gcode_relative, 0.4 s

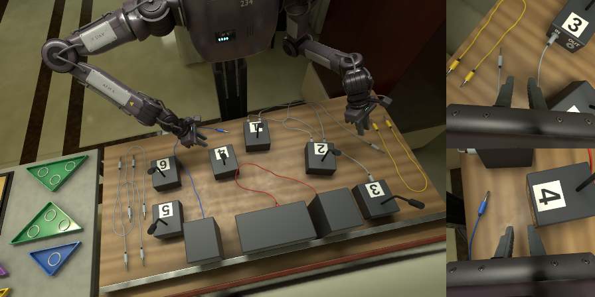R 275 -184 84, 5 50 -87, 100 -8 1, 22. L 407 411 146, 40 30 -87, 52 -85 -6, 23. Base. Camera 803 -125 976, -47 1 -88, 19 98 -9

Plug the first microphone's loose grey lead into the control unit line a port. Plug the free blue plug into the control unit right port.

T1 G91 G1 X-58.4 Y28.4 Z-17.5 A0.0 B0.6 C3.3 S22.1
T2 G91 G1 X1.8 Y65.7 Z-61.8 A-2.1 B-1.2 C2.5 S22.6
